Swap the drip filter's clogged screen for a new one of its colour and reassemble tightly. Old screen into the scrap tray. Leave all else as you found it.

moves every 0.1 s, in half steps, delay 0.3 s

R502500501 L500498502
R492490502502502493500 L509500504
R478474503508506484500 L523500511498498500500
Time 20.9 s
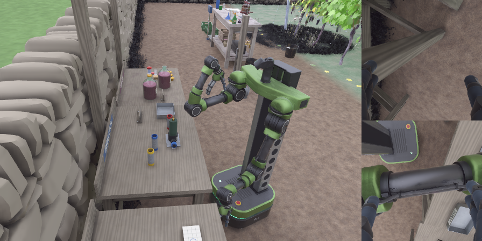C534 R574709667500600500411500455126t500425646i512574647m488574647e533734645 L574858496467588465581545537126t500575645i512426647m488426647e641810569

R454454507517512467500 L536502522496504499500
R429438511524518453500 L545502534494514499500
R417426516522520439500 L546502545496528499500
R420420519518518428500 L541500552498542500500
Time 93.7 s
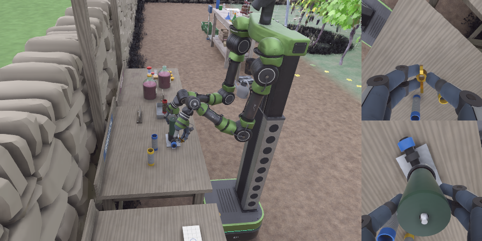C534 R498757628502600499598498478049t500467645i512534647m488533647e591716660 L511729547500600500422500437005t500514644i512491646m488493646e600716555

R502500502t500515497i500485497m500485497
Rt500505499i500495499m500495499
Rt500499500i500501500m500501500
Rt500498500i500502500m500502500
Rt500497500i500503500m500503500
Rt500496500i500504500m500504500
Rt500491500i500508500m500508500
Rt500493501i500506500
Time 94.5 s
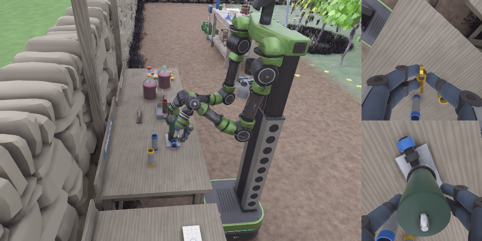C534 R498758628502600499598498478054t500465645i512536647m488535647e592716660 L511729547500600500422500437005t500514644i512491646m488493646e600716555

hold
Ri500501500
R502494500
R502474500
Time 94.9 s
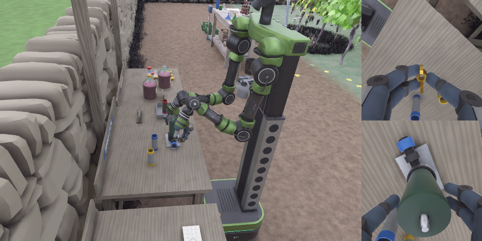C534 R498758628502600499598498478069t500456646i512543647m488543647e592716660 L511729547500600500422500437005t500514644i512491646m488493646e600716555

R502448500
R502416500
R502394504 L502498504
R502384520 L500500520
R502392544 L494500545
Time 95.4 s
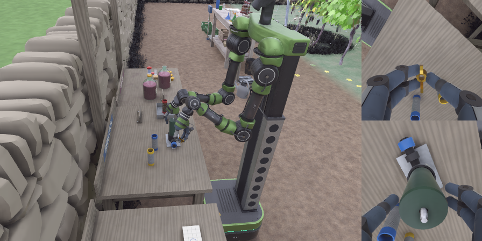C534 R498755628502600499598498478070t500456646i512543647m488543647e591716660 L511729547500600500422500437005t500514644i512491646m488493646e600716555

R502426580502506500500 L489500575
R500458610502514500500 L486500602
R500482625502526500500 L483500622500502500500
R500490625500536500500 L480500632500504502500
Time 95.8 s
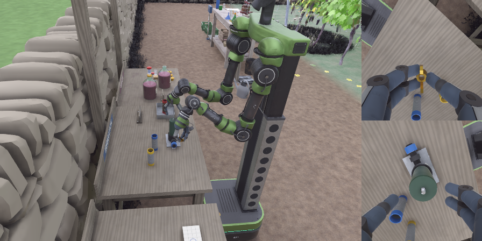C534 R498736631502600499598498478070t500456646i512543647m488543647e587715659 L511729550500600500422500437005t500514644i512491646m488493646e600716555

R501494614502542500500 L479500639500506500500
R502496602502544502500 L479500639502506500500
R503496592502544502500 L479500639502506500500
R502494588502544502500 L479502639502506500500t500486494i500515493m500506498
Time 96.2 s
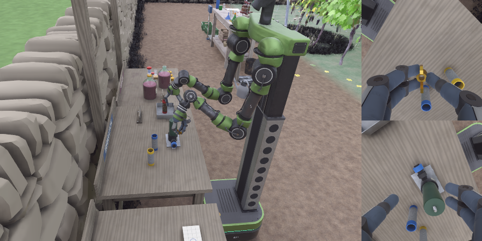C534 R497730654502600499593498462070t500456646i512543647m488543647e587716662 L507730573500600499422500438005t500514644i512491646m488493646e593714561

R500494586502546500500 L479502639502506500500t500488494i500514493m500505498
R500494588502546500500 L481500638t500487494m500506498
R501494592502546500500 L481502636t500486494i500516492m500508497
R501492598502544502500 L482506628502502502500t500484493i500518491m500510496
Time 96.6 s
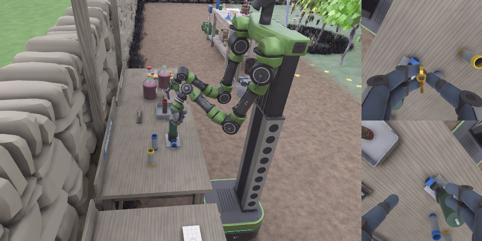C534 R497730669501600499581499442070t500456646i512543647m488543647e587715663 L503730595500600500420500441005t500514644i512491646m488493646e586712568

R502494608502540502500 L486524604t500483492m500511495
R501492612502534502500 L491540573i500519490
R501492596502524500500 L496548541
R501494572502514500500 L500542516
